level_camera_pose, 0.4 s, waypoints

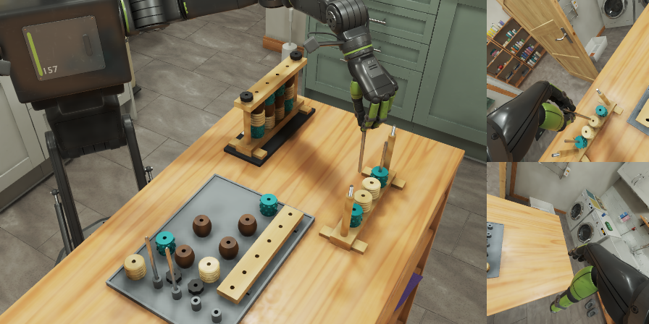R -439 596 610, 0 100 0, 34 0 -94, 96, tips 15 -12 123, 21 106 124, 4 106 125, -13 107 122, -28 104 102. L 239 672 880, 1 100 -3, -53 3 85, 0, tips 15 -38 124, 24 -54 125, 6 -51 125, -10 -41 62, -21 -40 56. Base. Camera 938, -1 66 75, 100 2 0
R390649402500600500534500406096t500500500i500500500m500500500r500500500l500500500 L560668470501600497447503585000t500500500i500500500m500500500r500500500l500500500 B500500500

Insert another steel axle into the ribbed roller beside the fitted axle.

L571675478501600497446504584000t500497499i499503499m500502499r500501500
